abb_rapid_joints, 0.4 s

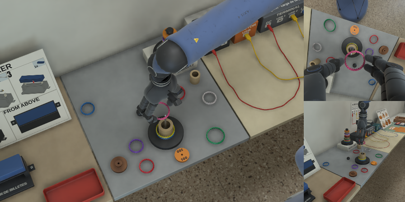R joints 125 16 -108 112 -69 27 96, 642 56 196, 1 2 -100, 0 100 2, 56, tips 0 -40 176, 15 39 178, -15 39 178. Torso joints 599. Base. Camera 46 493 1584, 40 -27 -88, -61 -79 -3
MoveAbsJ [124.6,16.4,-108.0,112.4,-69.2,26.6,96.0], vmax, fine, tool0;
g_MoveTo 55.9;
Set_thumb [0.0,-39.6,176.4];
Set_index [15.2,38.5,178.1];
Set_middle [-15.2,39.1,178.1];
Set_torso [599.3];
Set_base [0.0,0.0,0.0];

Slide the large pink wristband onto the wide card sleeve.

MoveAbsJ [119.4,16.3,-110.9,115.2,-67.1,20.2,97.8], vmax, fine, tool0;
g_MoveTo 41.4;
Set_thumb [0.0,-37.1,176.5];
Set_index [15.2,36.6,177.9];
Set_middle [-15.2,36.3,177.8];
Set_torso [600.5];
Set_base [-0.2,-0.1,0.0];
